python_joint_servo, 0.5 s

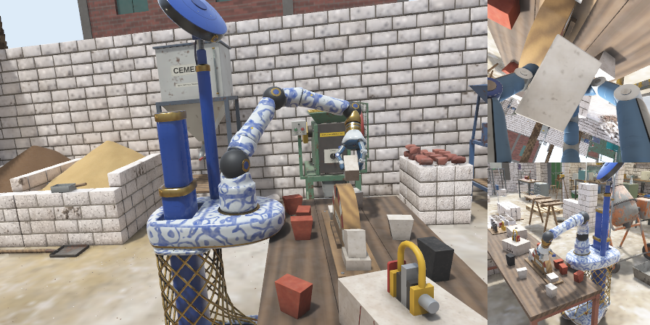R joints -60 44 -53 82 0 81 17, 507 100 227, -7 -59 -81, 100 -8 -3, 39, tips 0 -46 147, 12 14 142, -13 13 142. Torso joints 481. Base. Camera 276 -1220 524, -14 97 -19, 99 13 -8
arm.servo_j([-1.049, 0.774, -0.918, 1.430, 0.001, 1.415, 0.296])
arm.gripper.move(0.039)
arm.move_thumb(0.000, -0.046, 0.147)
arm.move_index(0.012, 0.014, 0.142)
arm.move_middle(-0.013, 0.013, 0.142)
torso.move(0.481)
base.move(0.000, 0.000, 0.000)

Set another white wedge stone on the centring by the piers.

arm.servo_j([-1.233, 1.027, -0.864, 1.429, -0.049, 1.452, 0.489])
arm.gripper.move(0.024)
arm.move_thumb(0.000, -0.011, 0.136)
arm.move_index(0.002, -0.004, 0.134)
arm.move_middle(-0.003, -0.010, 0.130)
